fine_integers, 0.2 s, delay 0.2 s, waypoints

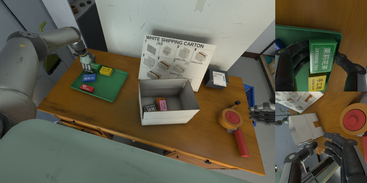R 459 -421 203, 16 75 -64, -13 -62 -77, 15, tips 0 -18 145, 23 15 146, 0 15 147, -23 15 146. L 662 521 31, 19 -1 -98, 98 -4 19, 54, tips 0 36 145, 23 -35 147, 0 -35 147, -23 -35 147. Base. Head 15 57. Camera 122 18 697, 52 14 -84, 26 -96 0
45891,-42109,20318,-22532,2326,-1135,1486,0,-1755,14537,2303,1467,14643,0,1501,14666,-2303,1465,14634,66154,52104,3061,21577,20792,1965,5377,0,3641,14464,2303,-3506,14659,0,-3506,14658,-2303,-3503,14651,0,0,0,2680,9986

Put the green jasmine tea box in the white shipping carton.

45937,-42130,20295,-22489,2367,-1088,1553,0,-1712,14523,2303,1500,14655,0,1535,14677,-2303,1454,14576,66183,52163,3169,21587,20811,1939,3636,0,1996,14164,2303,-2754,14565,0,-2754,14564,-2303,-2650,14557,-30,-10,-2,2658,9975
